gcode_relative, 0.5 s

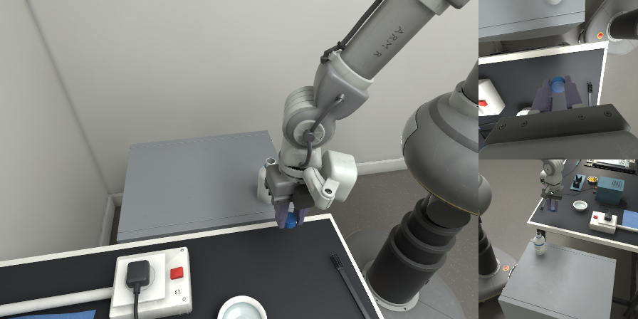R 282 405 83, 0 1 -100, -66 -75 0, 26. Camera 161 749 542, 42 -61 -67, -82 -57 1

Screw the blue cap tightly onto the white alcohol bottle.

G91 G1 X37.6 Y-43.1 Z17.7 A-0.3 B0.1 C47.3 S0.0
